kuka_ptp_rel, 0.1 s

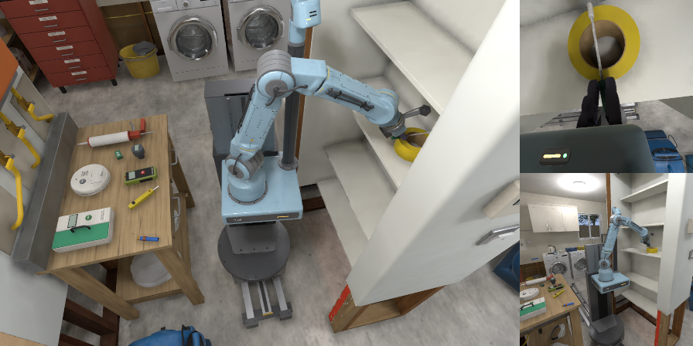R joints -55 12 30 107 4 28 149, 108 532 345, -10 63 -77, 99 15 -1, 11. Torso joints 568. Camera 792 29 1074, -62 2 -79, 7 100 -3

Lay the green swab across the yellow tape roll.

PTP_REL {A1 -0.70, A2 0.84, A3 -0.48, A4 -0.69, A5 -0.69, A6 -0.22, A7 0.66}
GRIP(7.8)
